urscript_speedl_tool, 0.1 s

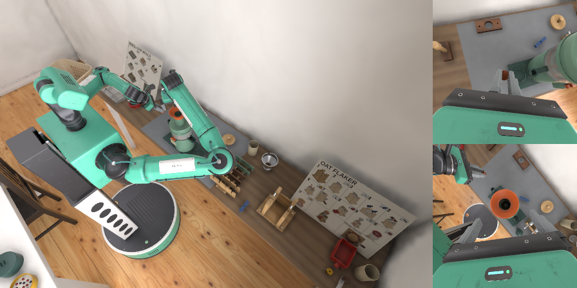R -206 762 785, -10 93 36, 96 -1 29, 110. L -354 970 963, 52 82 22, 38 0 -92, 14. Base. Camera 1158, -1 81 58, 100 1 0

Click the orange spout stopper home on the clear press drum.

speedl(in_tool([0.000, 0.000, 0.000, 0.00, 0.00, 0.00]), a=5) # right
rq_move(0) # right
speedl(in_tool([0.081, 0.186, -0.018, -0.22, 0.00, 0.26]), a=5) # left
rq_move(255) # left
set_base([0.000, 0.000, 0.00])
